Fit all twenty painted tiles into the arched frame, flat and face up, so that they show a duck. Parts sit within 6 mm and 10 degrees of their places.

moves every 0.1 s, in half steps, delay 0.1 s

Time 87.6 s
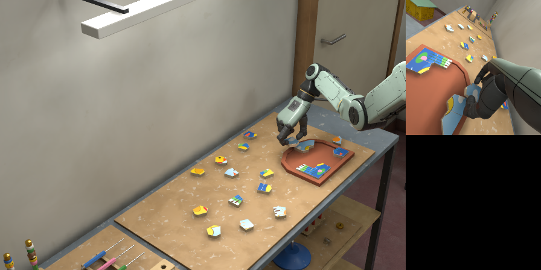C533 R573792680499600501422500438024t522527629i522585631m508554576r486551567e619726621

R514510468496460498500
R509508481498478497500
R503504493499492498500
hold
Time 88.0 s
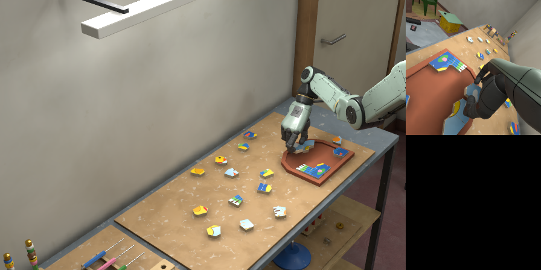C533 R576794675500600500439500420024t522527629i522585631m508554576r486551567e617726621

hold
R500504500500498500500
R501510502
R501512502
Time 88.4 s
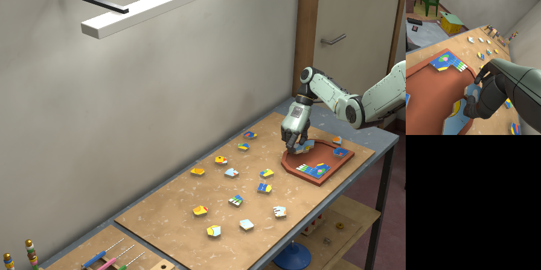C533 R576795675500600500441500420024t522527629i522585631m508554576r486551567e616725622

R500512500
R500514500
R500512500
R500508503
